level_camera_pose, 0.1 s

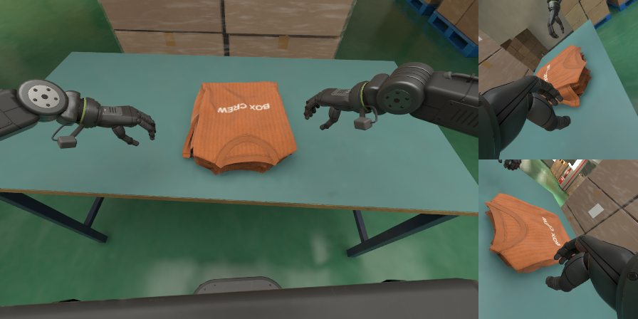R 202 388 393, -10 99 12, -67 -15 73, 34, tips 12 16 104, 18 63 105, 3 63 105, -11 63 102, -23 65 92. L -252 415 354, 16 98 7, -89 18 -41, 30, tips 13 -18 104, 18 -60 105, 3 -60 105, -11 -61 102, -23 -63 92. Base. Head -3 55. Camera 550, 0 82 57, 100 0 0
R550597348490599512433485573034t500500500i500500500m500500500r500500500l500500500 L437604338516598507411518459030t500500500i500500500m500500500r500500500l500500500 B500500500 E500500

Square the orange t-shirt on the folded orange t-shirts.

R537598344486597520441475577039t500497500i500503500m500503500r500501500l500501500 L437604341516598506409518462028t500498500i500501500 E500499
